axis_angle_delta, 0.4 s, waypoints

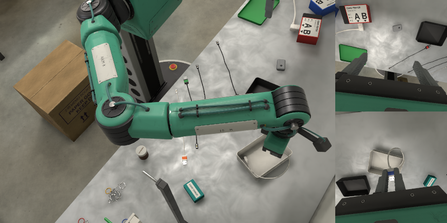R 699 -311 169, 1 1 -100, 4 -100 -1, 14. L 501 98 260, 0 0 -100, 0 -100 0, 110. Camera 756 -697 973, -39 36 -85, 82 56 -15

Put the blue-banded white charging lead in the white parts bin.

right position: -1.4 6.4 -3.7; rotation: -0.01 -0.01 1.00 30.5; gripper: 0.0
left position: 0.0 0.1 0.0; rotation: -0.76 -0.59 0.27 0.1
